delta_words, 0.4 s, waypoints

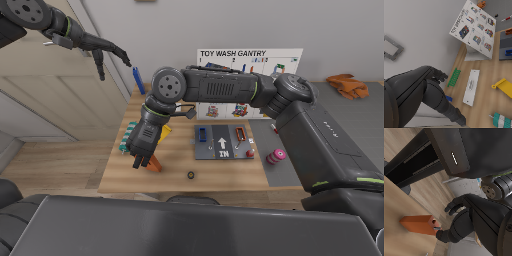R -130 337 141, -41 91 8, -20 0 -98, 44, tips 13 11 104, 20 67 105, 5 68 105, -8 34 55, -18 33 50. L -252 249 393, 0 100 0, -62 0 -79, 81, tips 13 10 103, 18 -89 104, 3 -90 105, -11 -90 102, -24 -88 86. Base. Head 3 56. Camera 514, 0 83 55, 100 0 0

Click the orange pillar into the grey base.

R left 18 down 50 away 7 tipaway 0 open 1t500500500i499500500m500500500r500500500l500500500 L right 1 up 1 near 1 tipaway 0
